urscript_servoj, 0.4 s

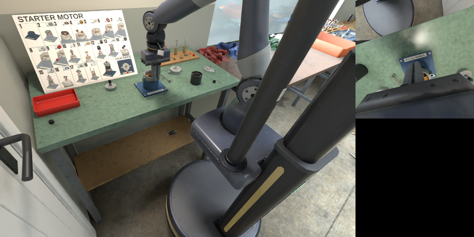R joints -31 28 97 1 57 -152, 396 211 935, -4 0 -100, -5 100 0, 4. Torso joints 482. Base. Camera -227 519 1353, 59 -43 -69, -51 -85 9
servoj([-0.5495, 0.4829, 1.6883, 0.0215, 1.0012, -2.6505])
rq_move(246)
set_torso([0.482])
set_base([0.000, 0.000, 0.0000])

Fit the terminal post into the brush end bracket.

servoj([-0.5564, 0.4825, 1.7095, 0.0039, 0.9589, -2.6339])
rq_move(255)
